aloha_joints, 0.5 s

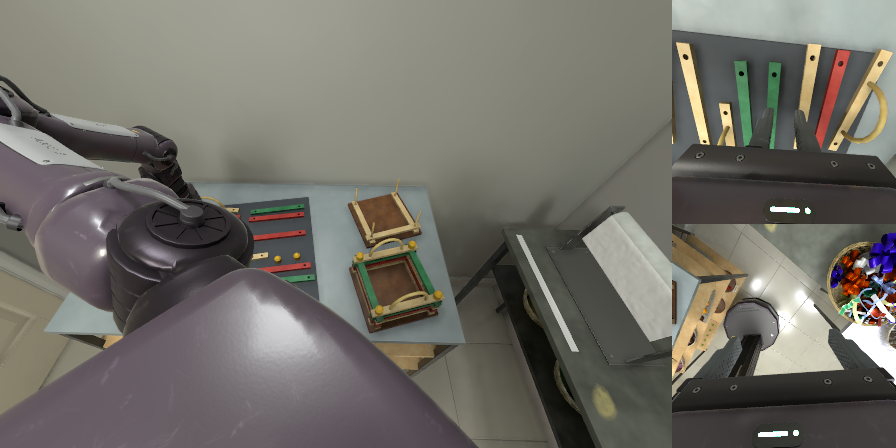R joints 0 138 13 118 -73 47 131, 380 -341 415, 0 0 -100, 0 -100 0, 110. L joints 62 117 -111 83 -45 17 30, 95 687 74, 0 0 -100, 52 85 0, 26. Torso joints 812. Base. Head 50 52. Camera 100 60 696, 39 47 -79, 77 -64 0
[1.079, 2.036, -1.929, 1.455, -0.783, 0.301, 0.524, 0.23, 0.007, 2.403, 0.230, 2.053, -1.272, 0.820, 2.283, 1.00, 0.812, 0.000, 0.000, 0.000, 0.874, 0.906]

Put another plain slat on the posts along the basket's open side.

[1.091, 1.896, -2.001, 1.273, -0.729, 0.369, 0.541, 0.23, 0.011, 2.401, 0.228, 2.055, -1.274, 0.819, 2.281, 1.00, 0.812, 0.000, 0.000, 0.000, 0.872, 0.906]
